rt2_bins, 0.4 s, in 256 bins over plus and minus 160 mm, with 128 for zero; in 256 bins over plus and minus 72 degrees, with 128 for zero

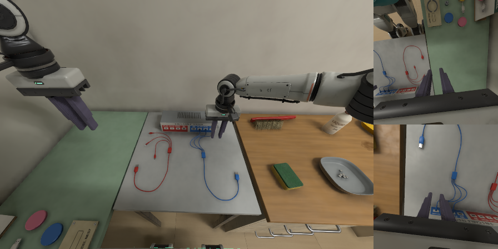R 533 -135 64, 1 -1 -100, 2 100 0, 25. L 414 312 250, 0 0 -100, 0 100 0, 25. Base. Head 1 46. Camera 151 1 527, 70 1 -72, 1 -100 0

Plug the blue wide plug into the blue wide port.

0 52 101 127 128 128 122 206 128 128 128 128 128 128 206 128 128 128 128 128
